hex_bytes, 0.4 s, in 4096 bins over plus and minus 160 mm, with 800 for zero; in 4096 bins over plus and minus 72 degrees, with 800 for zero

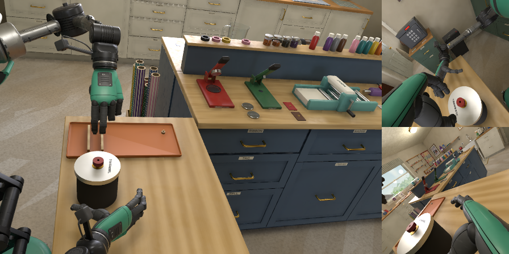R -95 661 602, -42 26 87, 90 0 43, 96, tips 15 -34 108, 21 127 109, 4 128 110, -13 129 107, -30 123 86. L -149 526 725, -1 100 -1, -26 0 97, 42, tips 15 -18 124, 24 -75 126, 6 -75 125, -10 -41 66, -22 -39 59. Camera 1622, 10 56 82, 98 -17 0

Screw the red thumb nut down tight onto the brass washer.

9018046998008008000008008008008008008008008008008008008008008008008058457A08008008008F6800800800800800800800800800800800800800800800
